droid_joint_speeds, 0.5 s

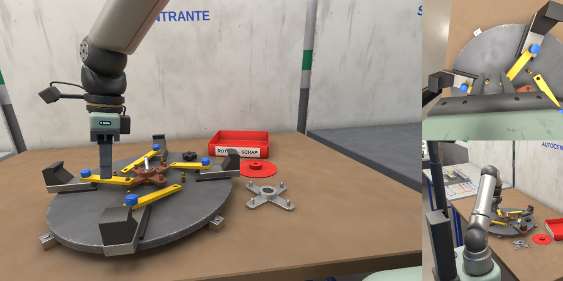R joints -48 46 6 78 6 52 118, 407 521 113, -7 15 -99, 94 35 -1, 34. Torso joints 554. Camera -4 332 287, 95 -8 -30, -9 -99 -5

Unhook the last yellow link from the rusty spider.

[-0.20, 0.61, -0.39, -1.17, 0.14, 0.46, 1.21, 0.69, 0.000]
